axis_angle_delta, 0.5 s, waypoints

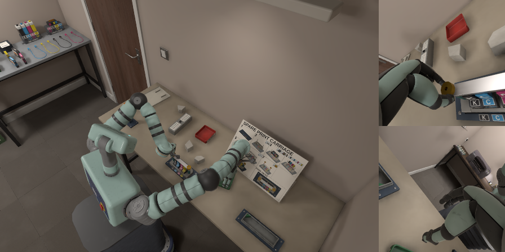R 522 -310 180, 0 1 -100, -96 -30 0, 63, tips 13 2 105, 18 77 106, 3 77 105. L 418 64 101, -1 1 -100, -78 -63 0, 11, tips 13 -23 104, 13 -56 105, 6 -38 54. Base. Camera -20 -687 1314, 40 53 -74, 79 -61 -1

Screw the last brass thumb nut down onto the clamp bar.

right position: 0.0 0.0 0.0; rotation: -0.96 -0.27 0.13 0.1; gripper: 6.3; thumb: 0.0 -0.1 0.0; index: 0.0 0.0 0.0; middle: 0.0 0.0 0.0
left position: 0.2 0.0 0.0; rotation: 0.00 0.00 -1.00 61.8; gripper: 0.0; thumb: 0.1 -1.2 -0.3; index: 0.2 1.3 -0.4; middle: 0.0 0.0 -0.1
base: 0.0 0.0 0.0
